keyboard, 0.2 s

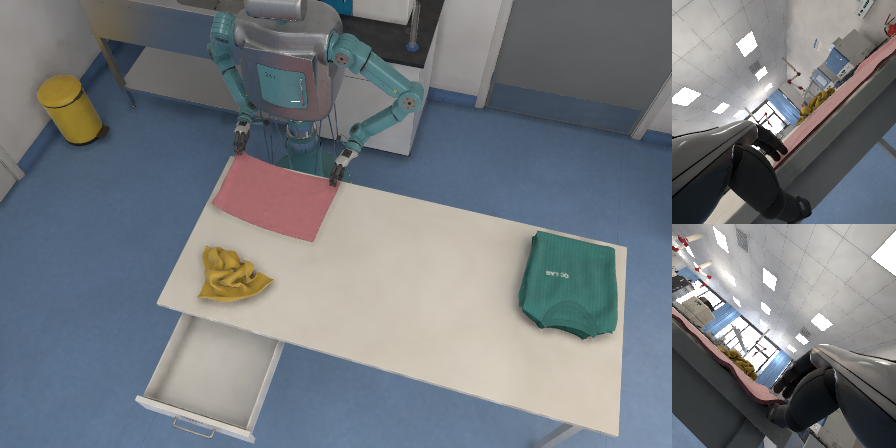R -455 1837 1479, -13 56 -82, -9 -83 -55, 19, tips 15 28 124, 21 60 126, 4 63 125. L -54 1869 1346, -27 77 -57, 33 63 70, 67, tips 15 -7 124, 21 -88 125, 4 -89 125. Base. Camera 2678, -3 85 52, 100 3 0

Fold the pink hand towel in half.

R> f2 w1 x8 thumb 0 2 0 index 0 -3 0 middle 0 -2 0 L> d2 w5 k1 x2 index 0 1 0
